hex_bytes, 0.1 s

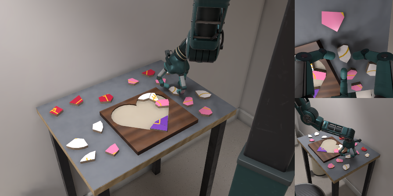R 115 706 991, 0 100 0, 99 0 -16, 49, tips 0 -33 137, 28 16 136, -28 16 137. Base. Camera 731, 0 61 80, 100 0 0

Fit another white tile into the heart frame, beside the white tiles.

805801822800800800ABE800800800800800800800800800800800800
